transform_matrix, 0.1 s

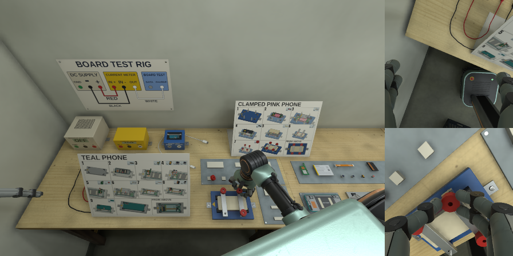R 349 -328 58, 0 0 -100, -83 -56 0, 17, tips 0 -17 146, 12 17 146, -12 17 147. L 466 408 309, 17 0 -98, 0 -100 0, 126, tips 0 75 145, 12 -74 147, -12 -74 147. Base. Head -20 49. Camera 126 -26 833, 61 -22 -76, -34 -94 0
right matrix: 0.565 -0.825 -0.001 0.349 -0.825 -0.565 0.004 -0.328 -0.004 -0.002 -1.000 0.058; gripper: 0.017; thumb: 0.000 -0.017 0.146; index: 0.012 0.017 0.146; middle: -0.012 0.017 0.147
left matrix: 0.985 -0.001 0.175 0.466 0.000 -1.000 -0.002 0.408 0.175 0.002 -0.985 0.309; gripper: 0.126; thumb: 0.000 0.075 0.145; index: 0.012 -0.074 0.147; middle: -0.012 -0.074 0.147
base: 0.000 0.000 0.000
head: -0.347 0.856

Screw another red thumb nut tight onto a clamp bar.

right matrix: 0.322 -0.947 -0.001 0.349 -0.947 -0.322 0.004 -0.329 -0.004 -0.001 -1.000 0.058; gripper: 0.003; thumb: 0.000 -0.015 0.145; index: 0.012 0.015 0.146; middle: -0.012 0.015 0.146
head: -0.345 0.857
